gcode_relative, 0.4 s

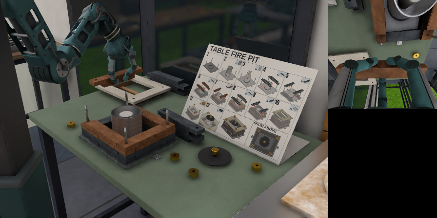R 477 -170 168, 9 6 -99, -22 97 4, 36, tips 0 -21 151, 18 10 150, -32 19 153. Base. Camera -665 -439 603, 90 8 -44, 9 -100 -2

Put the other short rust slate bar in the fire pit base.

G91 G1 X0.0 Y0.0 Z0.0 A0.0 B0.0 C0.0 S21.0
M100 (base) -81.0 -3.0 4.6
